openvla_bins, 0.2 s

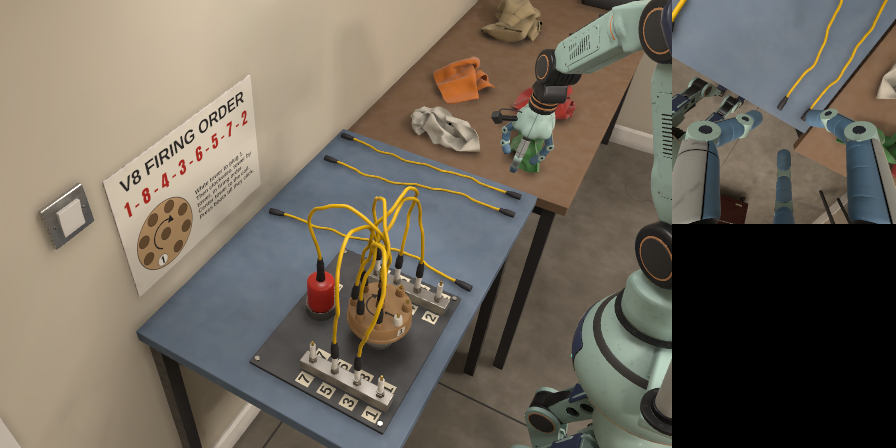R 429 -154 1470, -12 67 73, 45 -62 64, 57, tips 0 -36 146, 32 18 146, -32 18 146. Base. Camera 1904, 1 -73 -69

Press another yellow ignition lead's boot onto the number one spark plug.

134 147 158 114 135 127 102 128 128 128 128 128 128 128 128 128 128 128 128
